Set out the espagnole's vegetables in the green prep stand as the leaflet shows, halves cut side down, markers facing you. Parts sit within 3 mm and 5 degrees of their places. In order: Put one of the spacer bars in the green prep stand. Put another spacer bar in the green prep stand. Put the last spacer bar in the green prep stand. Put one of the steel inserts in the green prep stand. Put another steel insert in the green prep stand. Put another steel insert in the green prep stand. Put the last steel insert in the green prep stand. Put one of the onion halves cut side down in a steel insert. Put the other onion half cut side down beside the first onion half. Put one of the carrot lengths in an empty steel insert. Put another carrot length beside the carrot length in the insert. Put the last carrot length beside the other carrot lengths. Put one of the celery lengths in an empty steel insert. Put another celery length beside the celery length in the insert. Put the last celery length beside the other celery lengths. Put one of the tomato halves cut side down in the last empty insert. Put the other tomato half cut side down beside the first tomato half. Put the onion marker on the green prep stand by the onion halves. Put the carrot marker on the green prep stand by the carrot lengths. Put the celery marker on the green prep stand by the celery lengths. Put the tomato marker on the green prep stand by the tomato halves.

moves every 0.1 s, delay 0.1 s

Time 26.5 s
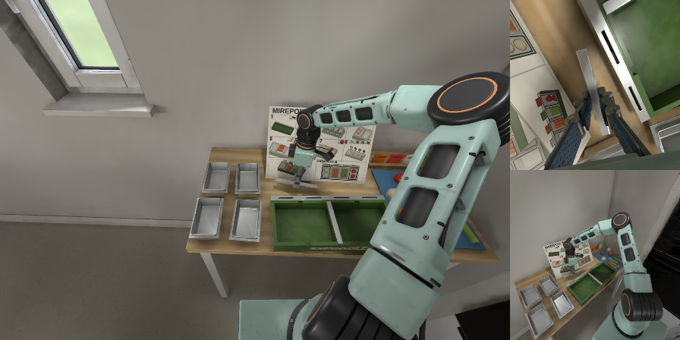C547 R540658384498600496472496404015e581545323

R502489476496526503500
R502492475496526503500
R502493474496526503500
R501495474496526504500
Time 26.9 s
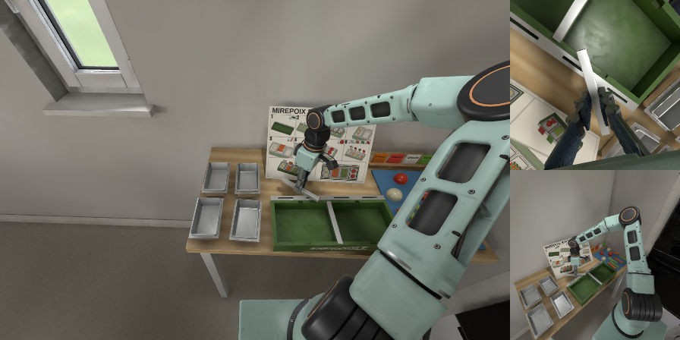C547 R541653373492599493436490424015e582537315

R502496473497527504500
R502498473498527504500
R501499473498527504500e504485476
R501499474498526504500
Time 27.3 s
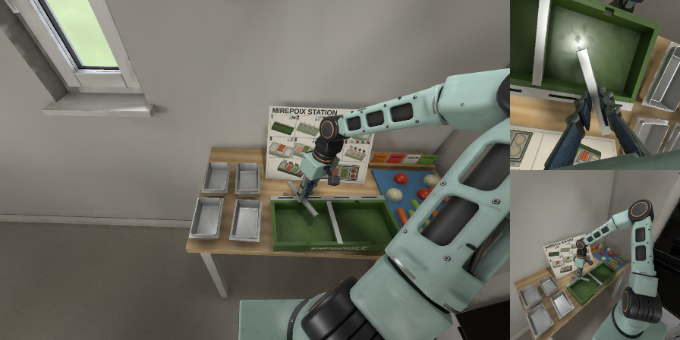C547 R542652361484599495412483456015e583529305

R502500473498526504500
R502503471499523504500
R502506472500519503500
R501510480500511502500
